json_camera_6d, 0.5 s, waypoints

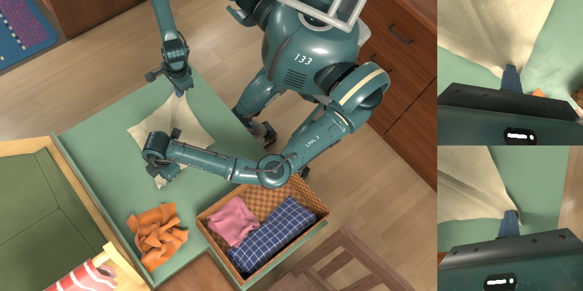R -130 -174 1395, -1 46 89, -61 -71 36, 0. L -165 86 1274, -4 41 91, 74 63 -25, 0. Base. Camera 1212, 4 -42 -91
{"right": {"position": [-0.130, -0.174, 1.395], "rotation": [-0.794, 0.536, -0.287, -0.608, -0.710, 0.356], "gripper": 0.000}, "left": {"position": [-0.165, 0.086, 1.274], "rotation": [0.676, -0.661, 0.326, 0.736, 0.629, -0.251], "gripper": 0.000}, "base": [0.000, 0.000, 0.000]}

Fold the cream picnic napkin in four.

{"right": {"position": [-0.130, -0.174, 1.398], "rotation": [-0.795, 0.536, -0.282, -0.606, -0.709, 0.360], "gripper": 0.000}, "left": {"position": [-0.169, 0.103, 1.268], "rotation": [0.675, -0.657, 0.336, 0.737, 0.628, -0.251], "gripper": 0.000}, "base": [0.000, 0.000, 0.000]}
